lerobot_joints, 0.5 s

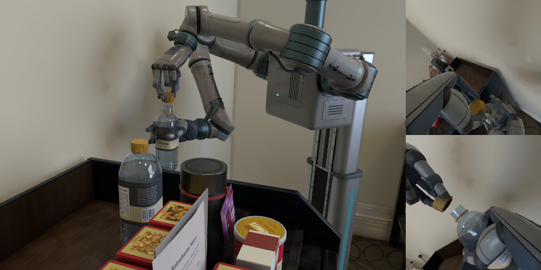R joints 113 9 39 116 -32 109 10, 574 31 172, 74 67 -5, 67 -74 9, 35, tips 14 19 121, 20 79 124, 3 59 123, -12 70 119, -28 93 103. L joints 109 25 93 96 -64 -126 138, 554 21 278, 0 -3 -100, -90 -44 1, 26, tips 14 -18 122, 23 -58 122, 7 -61 124, -8 -29 64, -17 -31 56. Torso joints 771. Camera 859 939 447, -40 -87 -28, -91 41 2
{"right_j1.pos": 113.4, "right_j2.pos": 9.4, "right_j3.pos": 39.1, "right_j4.pos": 115.9, "right_j5.pos": -31.7, "right_j6.pos": 108.7, "right_j7.pos": 9.8, "right_grip.pos": 37, "right_thumb_x.pos": 13.7, "right_thumb_y.pos": 19.3, "right_thumb_z.pos": 120.9, "right_index_x.pos": 20.0, "right_index_y.pos": 78.8, "right_index_z.pos": 123.5, "right_middle_x.pos": 2.8, "right_middle_y.pos": 59.4, "right_middle_z.pos": 122.7, "right_ring_x.pos": -11.9, "right_ring_y.pos": 70.0, "right_ring_z.pos": 119.3, "right_little_x.pos": -28.2, "right_little_y.pos": 92.9, "right_little_z.pos": 102.8, "left_j1.pos": 108.8, "left_j2.pos": 25.1, "left_j3.pos": 92.5, "left_j4.pos": 96.4, "left_j5.pos": -64.4, "left_j6.pos": -125.6, "left_j7.pos": 137.7, "left_grip.pos": 28, "left_thumb_x.pos": 13.7, "left_thumb_y.pos": -18.2, "left_thumb_z.pos": 121.9, "left_index_x.pos": 23.1, "left_index_y.pos": -58.4, "left_index_z.pos": 122.0, "left_middle_x.pos": 6.9, "left_middle_y.pos": -60.5, "left_middle_z.pos": 123.8, "left_ring_x.pos": -8.2, "left_ring_y.pos": -28.6, "left_ring_z.pos": 64.4, "left_little_x.pos": -17.2, "left_little_y.pos": -30.7, "left_little_z.pos": 56.4, "t1.pos": 770.9}

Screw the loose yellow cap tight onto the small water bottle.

{"right_j1.pos": 113.6, "right_j2.pos": 9.5, "right_j3.pos": 39.3, "right_j4.pos": 116.2, "right_j5.pos": -31.3, "right_j6.pos": 108.6, "right_j7.pos": 9.5, "right_grip.pos": 22, "right_thumb_x.pos": 14.3, "right_thumb_y.pos": 39.7, "right_thumb_z.pos": 117.4, "right_index_x.pos": 20.6, "right_index_y.pos": 76.5, "right_index_z.pos": 124.3, "right_middle_x.pos": 5.3, "right_middle_y.pos": 39.3, "right_middle_z.pos": 111.7, "right_ring_x.pos": -11.7, "right_ring_y.pos": 70.0, "right_ring_z.pos": 119.3, "right_little_x.pos": -28.1, "right_little_y.pos": 92.9, "right_little_z.pos": 102.8, "left_j1.pos": 108.0, "left_j2.pos": 25.5, "left_j3.pos": 91.7, "left_j4.pos": 97.8, "left_j5.pos": -65.8, "left_j6.pos": -124.3, "left_j7.pos": 138.1, "left_grip.pos": 12, "left_thumb_x.pos": 15.0, "left_thumb_y.pos": -36.2, "left_thumb_z.pos": 117.8, "left_index_x.pos": 22.4, "left_index_y.pos": -54.8, "left_index_z.pos": 120.9, "left_middle_x.pos": 5.9, "left_middle_y.pos": -49.0, "left_middle_z.pos": 118.7, "left_ring_x.pos": -8.5, "left_ring_y.pos": -28.7, "left_ring_z.pos": 63.1, "left_little_x.pos": -16.6, "left_little_y.pos": -30.7, "left_little_z.pos": 57.3, "t1.pos": 771.1}
